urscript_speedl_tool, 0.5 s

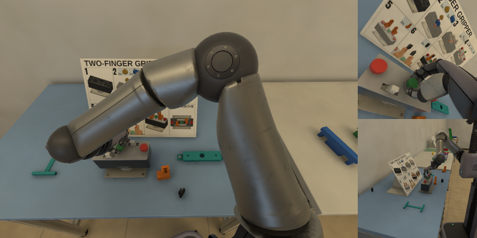R -184 425 258, 0 100 2, 29 -2 96, 16, tips 12 24 104, 20 53 105, 5 52 104, -8 36 47. Base. Head -20 49. Camera 540, 0 75 66, 100 0 0

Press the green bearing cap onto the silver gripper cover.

speedl(in_tool([0.001, 0.000, -0.021, 0.00, 0.00, 0.00]), a=5)
rq_move(252)
set_thumb([0.000, 0.000, 0.000])
set_index([0.000, 0.000, 0.000])
set_middle([0.000, 0.000, 0.000])
set_ring([0.000, 0.000, 0.000])
set_base([0.000, 0.000, 0.000])
set_head([0.00, 0.00])
